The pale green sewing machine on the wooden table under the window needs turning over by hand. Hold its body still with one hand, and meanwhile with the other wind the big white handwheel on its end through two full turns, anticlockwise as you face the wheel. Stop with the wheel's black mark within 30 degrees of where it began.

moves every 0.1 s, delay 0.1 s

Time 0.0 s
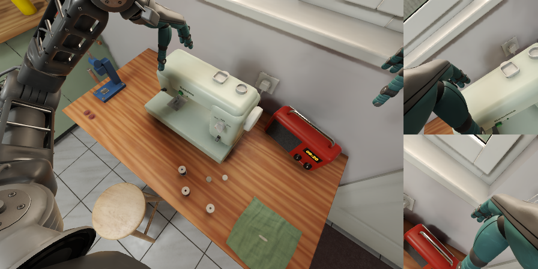C563 R593567310500600500560500580096t515488623i521606624m504606625r487607622e602561212 L483582351500600500440500420096t515512623i521394624m504394625r488393622e395586316

hold
Lt500501499i500498499
Lt500508497i500491496m500495498r500498499
Lt499515492i500485492m500486492r500491495
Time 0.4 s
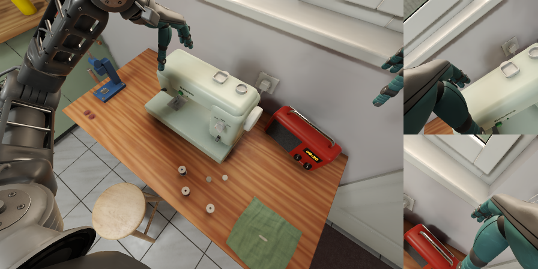C563 R593567310500600500560500580096t515488623i521606624m504606625r487607622e602561212 L483582351500600500440500420096t515512623i521394624m504394625r488393622e395586316

Lt501520487i500480486m500484489r500485490
Lt501517486i500482485m500485488r500483488
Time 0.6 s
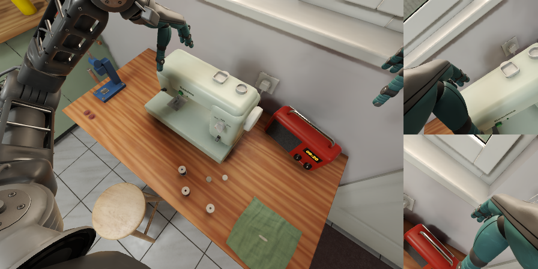C563 R593567310500600500560500580096t515488623i521606624m504606625r487607622e602561212 L483582351500600500440500420096t515520620i521388622m504388622r487390620e395586316

Lt499509491i500489489
Lt499504496m500492494r500492494
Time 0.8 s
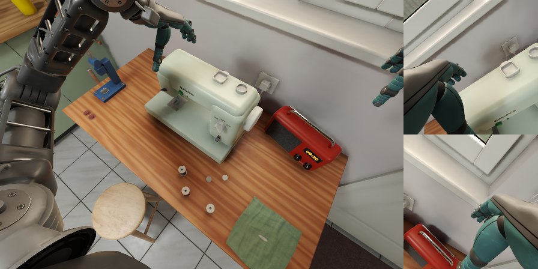C563 R593567310500600500560500580096t515488623i521606624m504606625r487607622e602561212 L483582351500600500440500420096t516533611i521376613m504377614r487379612e395586316

Lr500495495
Lt500500499
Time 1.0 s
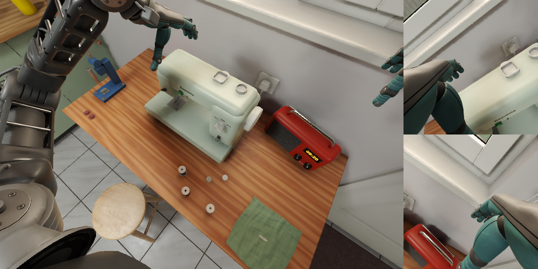C563 R593567310500600500560500580096t515488623i521606624m504606625r487607622e602561212 L483582351500600500440500420096t515536607i521371607m504372610r487373608e395586316

R498501500500501502500 L501500500r500498498
R495504499499503504500 L503500500
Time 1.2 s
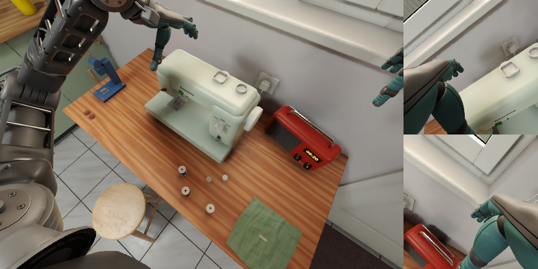C563 R593567310500600500560500580096t515488623i521606624m504606625r487607622e602561212 L483582351500600500440500420096t515537607i521370607m504370609r487371605e395586316

R492508499498507508500 L506500500
R488511498496510512500 L508500501
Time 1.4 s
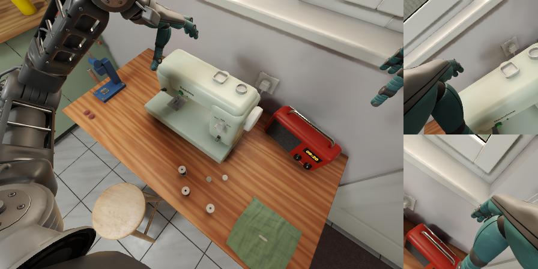C563 R592568310498600499561502579096t515488623i521606624m504606625r487607622e602561213 L483582351500600500440500420096t515536606i521370607m504369608r487369604e396586317

R487514498496512514500 L509501501
R486515498496512515500 L509501500
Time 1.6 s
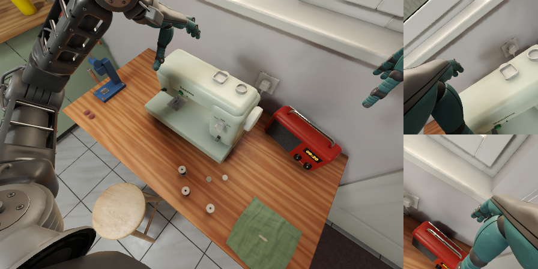C563 R589570309490599497566509574096t515488623i521606624m504606625r487607622e601562214 L485582351500600500440500420096t515536606i521370607m504369608r487369604e397587318

R486516499496512515500 L509501500
R487516499496512515500e499504503 L509501501
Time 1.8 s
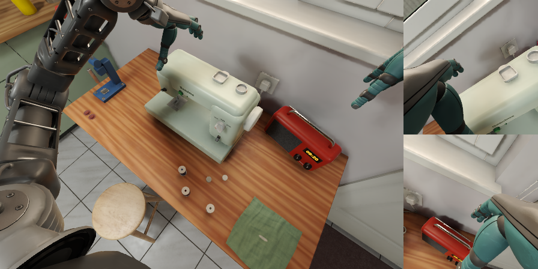C563 R586573309479598496571518568096t515488623i521606624m504606625r487607622e600564215 L487582351500600500440500420096t515536606i521370607m504369608r487369604e399587318

R488517499496512515500e501503499 L509501501
R489517499496512515500 L509502501
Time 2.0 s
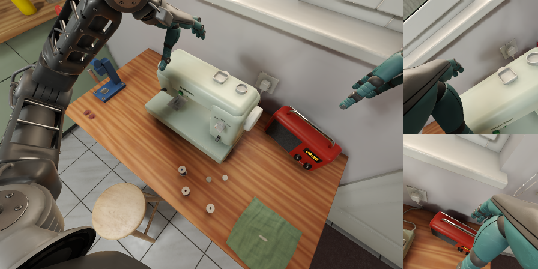C563 R583576309471596496573525563096t515488623i521606624m504606625r487607622e600565216 L488582351500600500440500420096t515536606i521370607m504369608r487369604e401588319

R489518499496512515500 L508502501
R489518499496512515500 L508502500
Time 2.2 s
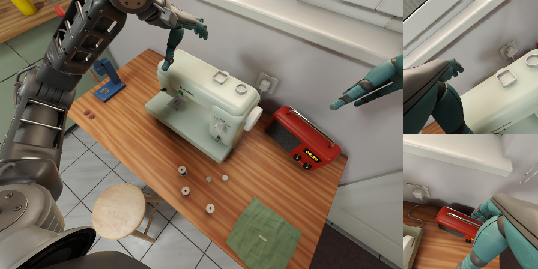C563 R580580309458591496576538554096t515488623i521606624m504606625r487607622e600567216 L491583352500600500440500420096t515536606i521370607m504369608r487369604e403588320

R489519500496512515500 L508502500
R490519500496512515500 L508502500500501500500
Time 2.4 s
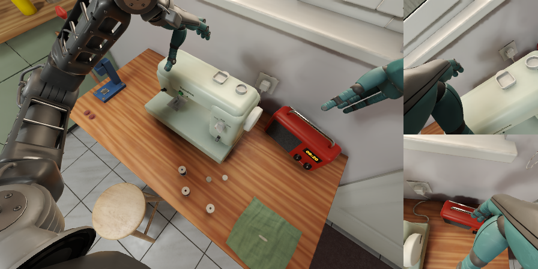C563 R577584308448585498575547546096t515488623i521606624m504606625r487607622e600570216 L492583352500600500440500420096t515536606i521370607m504369608r487369604e405588320

R490519500496512515500 L508502501
R491519500496513515500 L507503501
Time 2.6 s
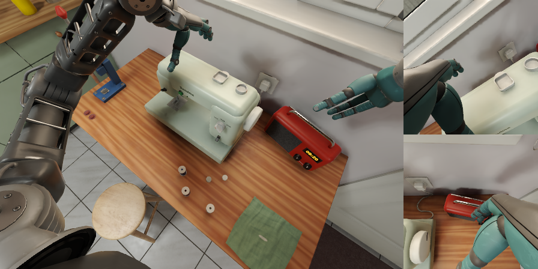C563 R575587309439579501573556538096t515488623i521606624m504606625r487607622e601573216 L494584352500600500440500420096t515536606i521370607m504369608r487369604e406589321

R491519500496512515500 L507504500
R491519500496512515500 L507504500
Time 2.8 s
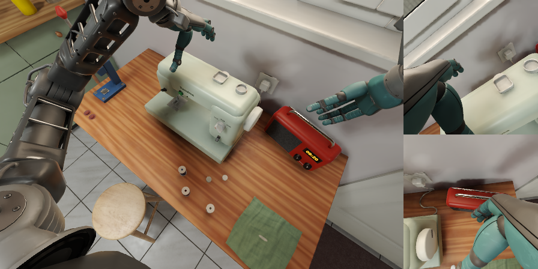C563 R572591309431572504570565529096t515488623i521606624m504606625r487607622e601577216 L496584352500600500440500420096t515536606i521370607m504369608r487369604e407589321

R491520500496512515500 L508504500
R491520500496512514500 L507503501
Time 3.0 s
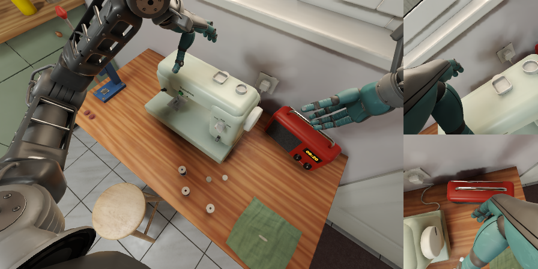C563 R570595309424564509565573522096t515488623i521606624m504606625r487607622e601581215 L497585352500600500440500420096t515536606i521370607m504369608r487369604e409590322

R492520500496512514500 L507503501
R492520500496512515500 L506504500
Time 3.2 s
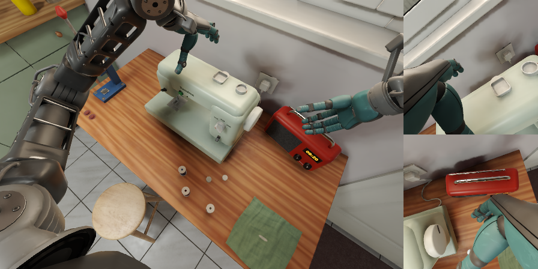C563 R568599309419557514558580514096t515488623i521606624m504606625r487607622e601585214 L499586352500600500440500420096t515536606i521370607m504369608r487369604e410590322

R492519500496512515500 L506505500
R492519500496512515500 L506505500
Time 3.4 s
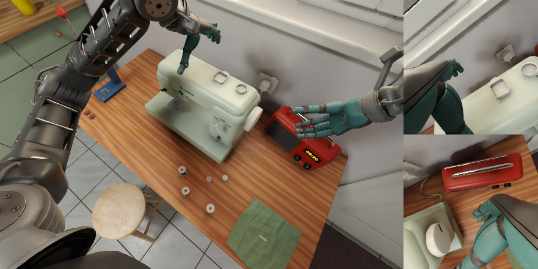C563 R566602309415548520550586507096t515488623i521606624m504606625r487607622e601589212 L500586352500600500440500420096t515536606i521370607m504369608r487369604e411590322

R492519501496512515500 L506505501
R493519501496512515500 L506505501
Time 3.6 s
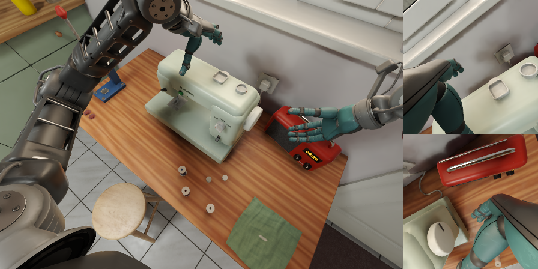C563 R564606310412540526541591500096t515488623i521606624m504606625r487607622e601594210 L501587352500600500440500420096t515536606i521370607m504369608r487369604e412591322

R494519501496512515500 L506505500
R493519500496512515500 L506505500
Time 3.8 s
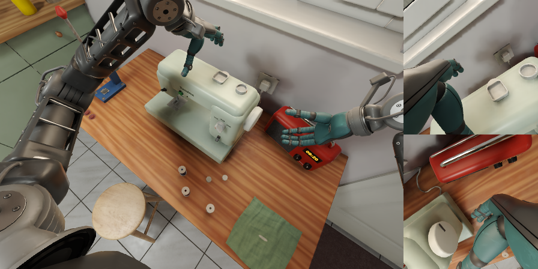C563 R563610310411531533531595494096t515488623i521606624m504606625r487607622e601598208 L502589352500600500440500420096t515536606i521370607m504369608r487369604e412591322

R493518500496512515500 L505506500
R493518500496512515500 L505506500
